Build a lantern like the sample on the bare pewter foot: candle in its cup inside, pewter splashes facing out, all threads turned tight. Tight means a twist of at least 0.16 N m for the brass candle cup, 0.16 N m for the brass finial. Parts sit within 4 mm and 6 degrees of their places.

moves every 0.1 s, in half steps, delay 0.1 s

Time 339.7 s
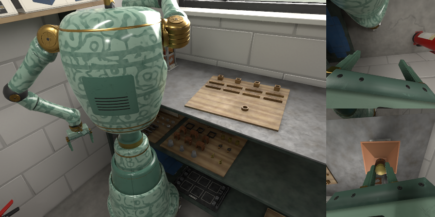C533 R447599595500600500417500555027e500534547 L367716494500600500416500445110e328607465

R501496498500564500500
R501496498500522500500
hold
hold
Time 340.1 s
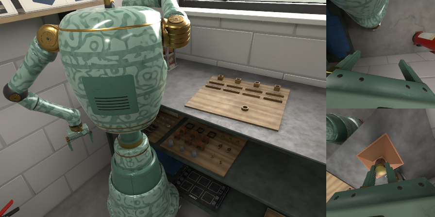C533 R447599595500600500452500588027e500534547 L367716494500600500416500445110e328607465

R501496498500500500500
R501496498500494500511
R501496498500456500500
R501496498500414500500
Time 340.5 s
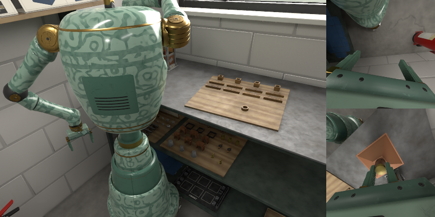C533 R447598595500600500448500585038e500534547 L367716494500600500416500445110e328607465

R501500498500394500500
R500500500500390500500
R500500500500390500500
R501500498500392500500
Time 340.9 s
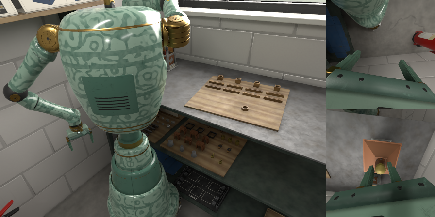C533 R447598595500600500403500523038e502539548 L367716494500600500416500445110e328607465

R501500498500392500500
R499500497501392498500
R500500500501394498500
R500500500500392500500
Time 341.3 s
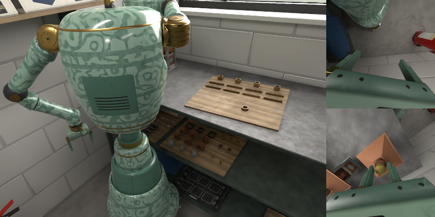C533 R447598595500600500416500445038e504545549 L367716494500600500416500445110e328607465

R501500498500392500500
R501500498500390500500
R500500500500392500500
R498500499500394500500
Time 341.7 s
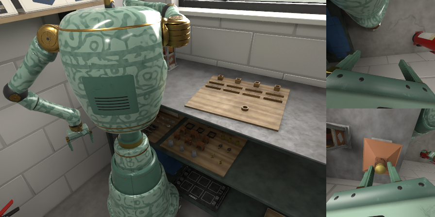C533 R447598595499600500483500402038e504550549 L367716494500600500416500445110e328607465

R499500497501392498500
R501500498501392498500
R501500498500392500500
R500500500500392500500
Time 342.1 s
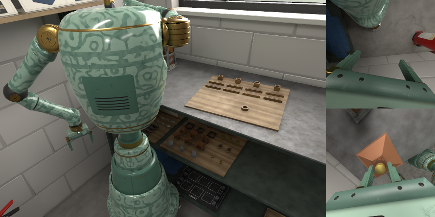C533 R447598595500600500559500419038e503556549 L367716494500600500416500445110e328607465

R500500500500390500500
R500500500500392500500
R501500498500392500500
R501500498500392500500
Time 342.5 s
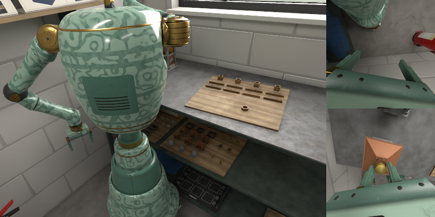C533 R447598595500600500599500488038e501560549 L367716494500600500416500445110e328607465

R500500500500392500500
R500500500500392500500
R499500497500394500500e496508498
R499498497500392500500
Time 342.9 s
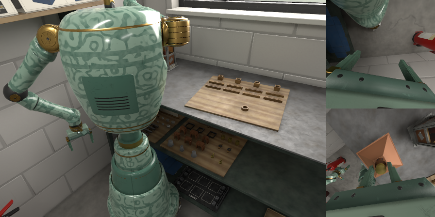C533 R447598595500600500577500564038e499565548 L367716494500600500416500445110e328607465

R500498500500392500500
R500500500500398500500
R500500500500436500500
hold
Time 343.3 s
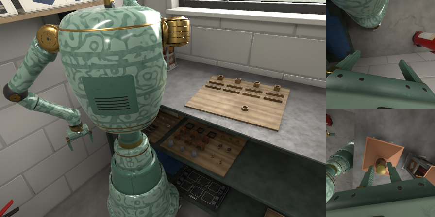C533 R447598595500600500513500599038e497567548 L367716494500600500416500445110e328607465

R503500499500498500500
R503500499500500500500
hold
R498498499500508500462
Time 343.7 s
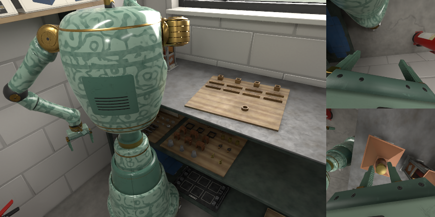C533 R447598595500600500509500600038e497568548 L367716494500600500416500445110e328607465

R498498499500546500500
R500498500500586500500
R503498499500606500500
R501498498501608498500
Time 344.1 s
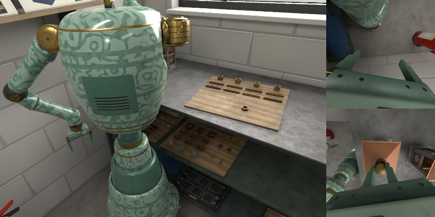C533 R447598595500600500550500587027e498566548 L367716494500600500416500445110e328607465

R501498498501608498500
R500498500502608501500
R500498500502608501500
R500498500501608498500
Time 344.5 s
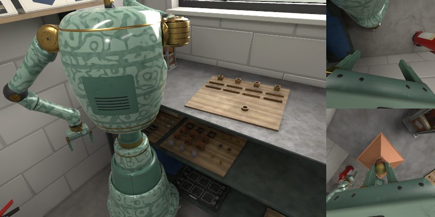C533 R447598595500600500597500524027e501561549 L367716494500600500416500445110e328607465

R500498500501608498500
R501498498500610500500
R501498498500610500500
R500498500500608500500
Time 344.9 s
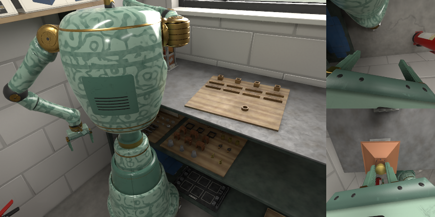C533 R447598595500600500584500445027e502556549 L367716494500600500416500445110e328607465

R500498500500608500500
R501498498500608500500
R501498498500608500500
R500498500500608500500
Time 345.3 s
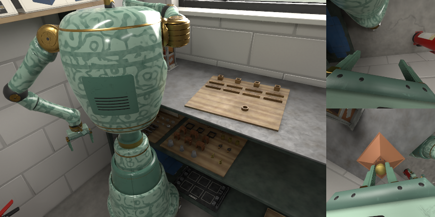C533 R447599595500600500517500402027e503551549 L367716494500600500416500445110e328607465

R500498500500606500500
R500498500501608498500
R500498500500610500500
R500498500502608501500
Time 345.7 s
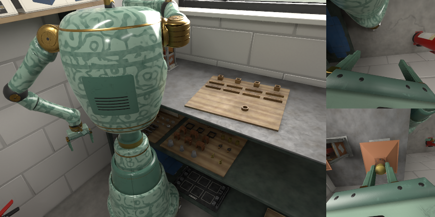C533 R447599595500600500441500419027e503546549 L367716494500600500416500445110e328607465

R500498500502608501500
R501498498500608500500
R501498498500610500500
R500498500500610500500
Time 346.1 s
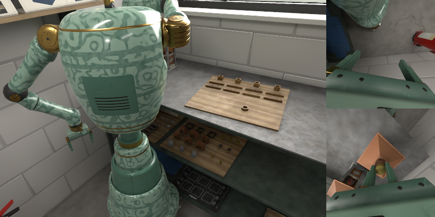C533 R447599595500600500401500488027e503541548 L367716494500600500416500445110e328607465

R500496500500608500500e488470493
R500496500500608500500
R501496498500608500500e495484496
R501496498500602500500
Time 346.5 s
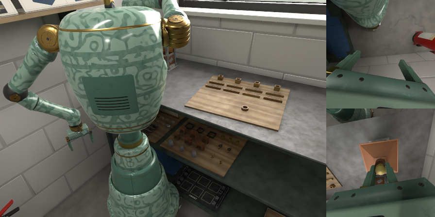C533 R447599595500600500423500564027e501535547 L367716494500600500416500445110e328607465

R503496499500562500500
R501496498500522500500
hold
hold
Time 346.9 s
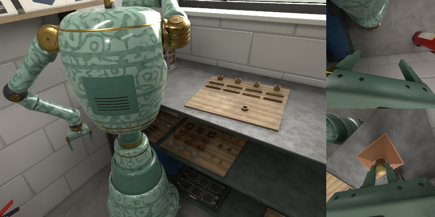C533 R447599595500600500453500588027e500534547 L367716494500600500416500445110e328607465

hold
hold
hold
R501494498
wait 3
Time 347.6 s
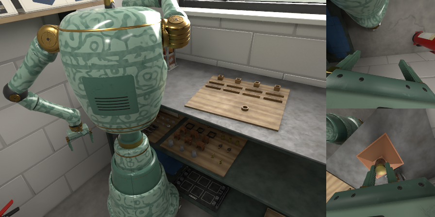C533 R447599595500600500453500588027e500534547 L367716494500600500416500445110e328607465

R501494498500456500511
R501494498500412500500
R501496498500394500500
R500502500500394500500
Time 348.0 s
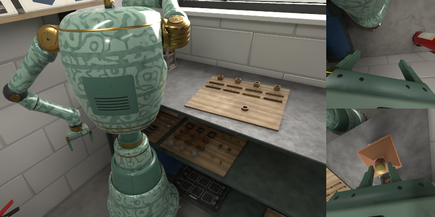C533 R447598595500600500427500568038e501536547 L367716494500600500416500445110e328607465

R500502500500394500500
R501500498500394500500
R501500498501392498500
R499500497501392498500
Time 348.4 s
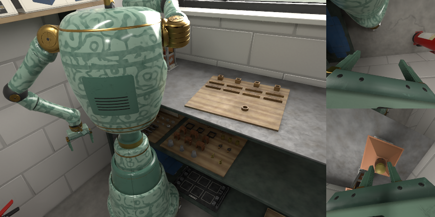C533 R447598595500600500400500496038e503542549 L367716494500600500416500445110e328607465

R498500499500394500500
R500500500498394499500
R503500499500396500500e501518503
R501500498500394500500
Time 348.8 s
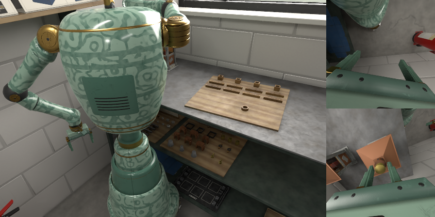C533 R447598595500600500434500425038e503547549 L367716494500600500416500445110e328607465

R501500498501394498500
R498500499500394500500
R498500499500394500500
R501500498500394500500
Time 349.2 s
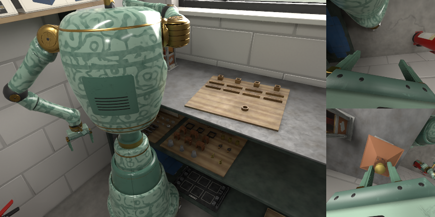C533 R447598595500600500508500400038e503552550 L367716494500600500416500445110e328607465

R501500498501394498500
R501500498500394500500
R500500500500394500500
R500500500500394500500
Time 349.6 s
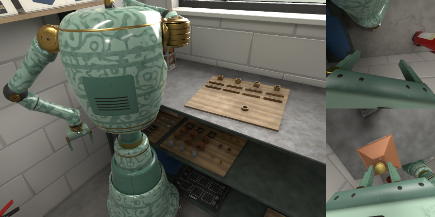C533 R447598594500600500577500436038e502557549 L367716494500600500416500445110e328607465

R500500500500394500500
R501498498500394500500
R501500498500394500500
R500500500500394500500
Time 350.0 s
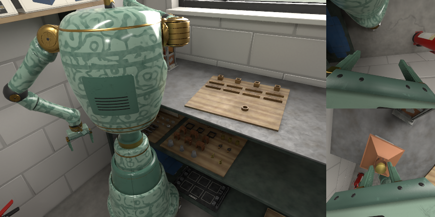C533 R447598595500600500599500510038e500562549 L367716494500600500416500445110e328607465

R500500500500394500500
R501500498500400500500e496508498
R500500500500438500500
R500498500500478500500
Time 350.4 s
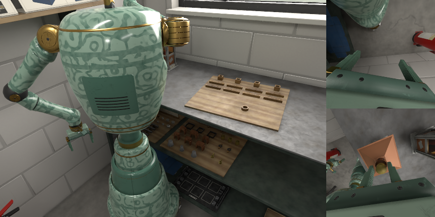C533 R447598595500600500563500577038e499565548 L367716494500600500416500445110e328607465

hold
hold
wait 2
R502500501
R502502501
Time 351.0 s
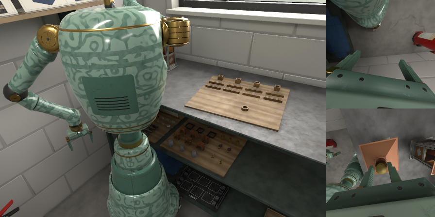C533 R447598595500600500556500583038e498565548 L367716494500600500416500445110e328607465

hold
hold
hold
R499500497500542500462
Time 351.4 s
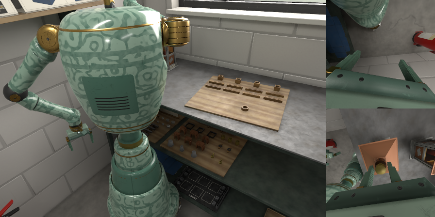C533 R447598595500600500556500583038e498565548 L367716494500600500416500445110e328607465

R501500498501584498500
R500500500503600499500
R500500500502602501500
R500498500500602500500
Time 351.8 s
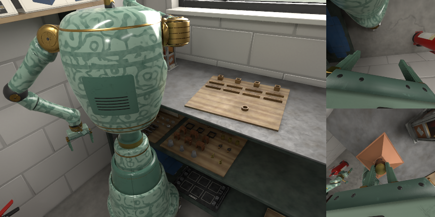C533 R447599595500600500592500538027e500562549 L367716494500600500416500445110e328607465

R500498500500600500500
R500498500502600501500
R501498498500600500500
R501498498500600500500
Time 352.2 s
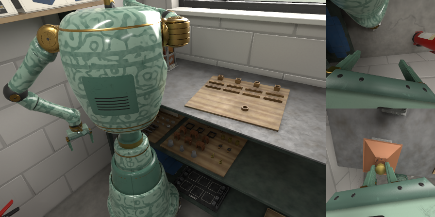C533 R447599595500600500593500464027e502558549 L367716494500600500416500445110e328607465

R500498500500602500500
R500498500500602500500
R500498500502600501500
R500498500502600501500
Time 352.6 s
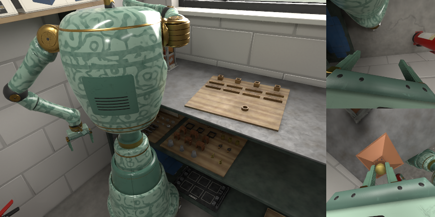C533 R447599595500600500542500409027e503553550 L367716494500600500416500445110e328607465

R500498500500600500500
R500498500500602500500
R500498500500602500500
R500498500502600501500
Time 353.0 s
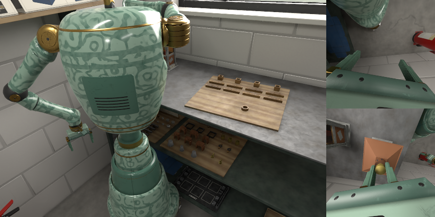C533 R447599595500600500469500405027e503548549 L367716494500600500416500445110e328607465

R501498498502600501500
R501498498500602500500
R500498500500596500500
R500498500500562500500
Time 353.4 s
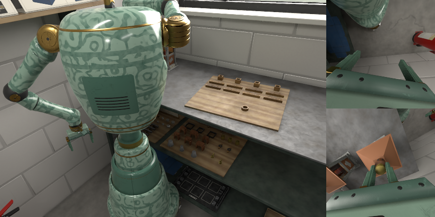C533 R447599595500600500413500451028e503544549 L367716494500600500416500445110e328607465

hold
hold
hold
R501498498500516500500
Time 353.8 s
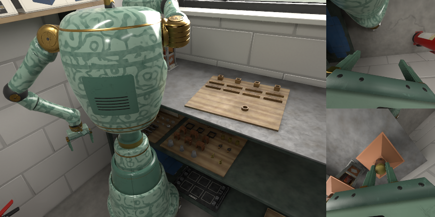C533 R447599595500600500405500468027e503542549 L367716494500600500416500445110e328607465

R501498498500530500500
R500498500500524500500
hold
hold
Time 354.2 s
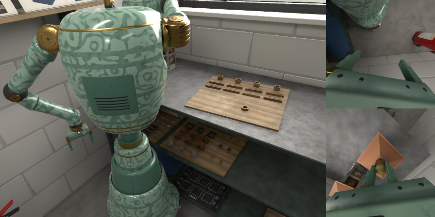C533 R447599595500600500402500481027e503541548 L367716494500600500416500445110e328607465

R500498500500490500500
R500498500500482500500
R501498498500486500500
hold
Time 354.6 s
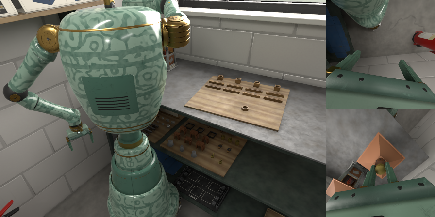C533 R447599595500600500404500473027e503542549 L367716494500600500416500445110e328607465

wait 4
R499496497
hold
hold
hold
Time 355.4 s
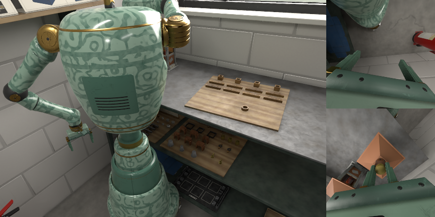C533 R447599595500600500404500472027e503542549 L367716494500600500416500445110e328607465

R501496498500500500533
hold
hold
hold
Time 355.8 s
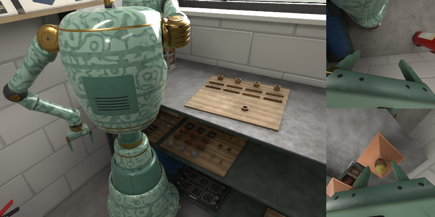C533 R447598595500600500404500472060e503542549 L367716494500600500416500445110e328607465

R500500500
R500490500
R501474498
R500454496
R501442492
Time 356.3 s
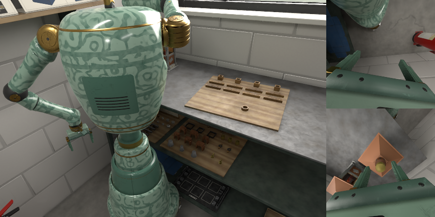C533 R447595594500600500404500472060e503540548 L367716494500600500416500445110e328607465

R501444468e516452489
R499456436e533450488
R501466418
R499472410
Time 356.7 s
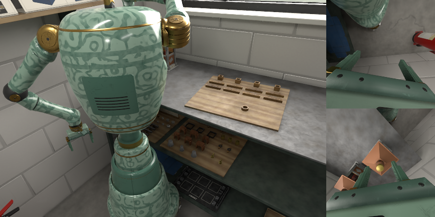C533 R447584585500600500404500472060e507531546 L367716494500600500416500445110e328607465

R501478418
R498482429
R500486445
R500488459
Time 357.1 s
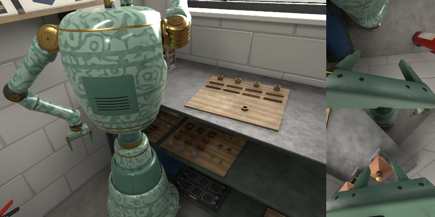C533 R447580569500600501404500472060e514524543 L367716494500600500416500445110e328607465

R500494474
hold
hold
R500500500500500500500
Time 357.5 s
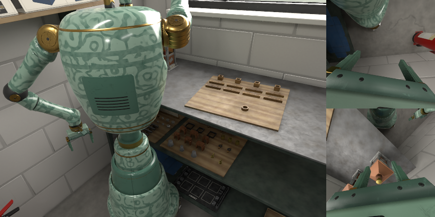C533 R447579564500600500404500472060e515521542 L367716494500600500416500445110e328607465

hold
hold
hold
hold
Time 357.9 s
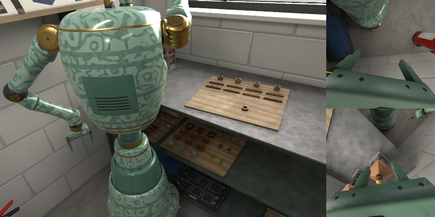C533 R447579564500600500404500472060e515521542 L367716494500600500416500445110e328607465

hold
hold
hold
hold
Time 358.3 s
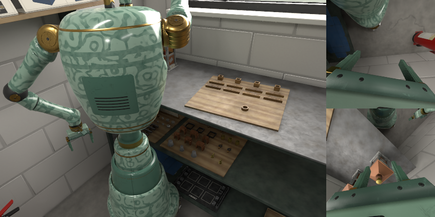C533 R447579565500600500404500472060e515521542 L367716494500600500416500445110e328607465

done
